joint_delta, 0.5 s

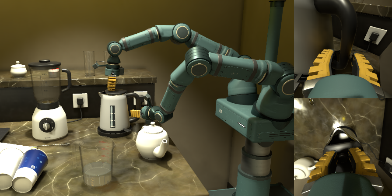R joints -5 56 -12 52 -11 66 2, 733 -221 236, 10 -1 -99, -1 -100 1, 27. L joints -9 76 13 94 134 47 -12, 594 -218 103, 49 -86 -17, -87 -49 0, 42. Torso joints 186. Camera 810 1168 533, -18 -95 -25, -98 18 1

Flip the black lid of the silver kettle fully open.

R502504502497503501498474 L499501500498500498501470
